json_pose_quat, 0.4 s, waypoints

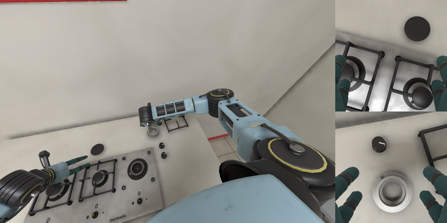R 546 -158 101, 44 -20 -87, -42 -91 0, 81, tips 19 -49 131, 19 49 131, -19 48 131, -19 -49 131. L 460 270 134, 50 0 -87, 0 -100 0, 112, tips 19 66 131, 19 -66 131, -19 -66 131, -19 66 131. Base. Camera 123 -38 670, 59 -33 -74, -48 -87 0
{"right": {"position": [0.546, -0.158, 0.101], "rotation": [0.054, 0.945, -0.208, 0.245], "gripper": 0.081, "thumb": [0.019, -0.049, 0.131], "index": [0.019, 0.049, 0.131], "middle": [-0.019, 0.048, 0.131], "ring": [-0.019, -0.049, 0.131]}, "left": {"position": [0.460, 0.270, 0.134], "rotation": [0.001, 0.966, 0.000, 0.259], "gripper": 0.112, "thumb": [0.019, 0.066, 0.131], "index": [0.019, -0.066, 0.131], "middle": [-0.019, -0.066, 0.131], "ring": [-0.019, 0.066, 0.131]}, "base": [0.000, 0.000, 0.000]}

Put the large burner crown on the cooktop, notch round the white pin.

{"right": {"position": [0.540, -0.159, 0.036], "thumb": [0.019, -0.048, 0.131], "middle": [-0.019, 0.049, 0.131], "ring": [-0.019, -0.050, 0.131]}, "left": {"position": [0.460, 0.271, 0.134], "rotation": [0.001, 0.966, 0.001, 0.259]}}
